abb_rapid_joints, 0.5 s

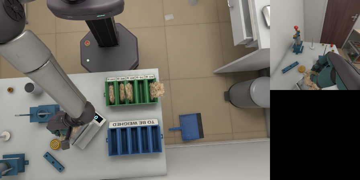R joints 9 53 17 96 97 -57 1, 604 -114 273, 48 -13 -87, -27 -96 0, 1, tips 15 38 124, 21 53 126, 4 54 125, -12 49 122, -28 50 110. Torso joints 859. Base. Camera 522 196 1037, -10 1 -99, 6 100 0
MoveAbsJ [9.3,53.1,16.7,95.9,96.7,-56.8,0.8], vmax, fine, tool0;
g_MoveTo 0.7;
Set_thumb [15.0,37.7,124.0];
Set_index [21.2,53.1,125.9];
Set_middle [4.3,53.7,125.0];
Set_ring [-12.2,48.6,122.1];
Set_little [-27.8,50.1,109.6];
Set_torso [859.3];
Set_base [0.0,0.0,0.0];

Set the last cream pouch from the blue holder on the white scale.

MoveAbsJ [8.6,58.7,15.1,93.2,93.8,-55.4,4.0], vmax, fine, tool0;
g_MoveTo 0.0;
Set_thumb [15.9,43.3,122.1];
Set_index [20.4,48.1,124.3];
Set_middle [4.3,53.3,124.8];
Set_ring [-12.0,47.9,121.8];
Set_little [-27.6,50.5,109.6];
Set_base [0.0,0.2,0.0];
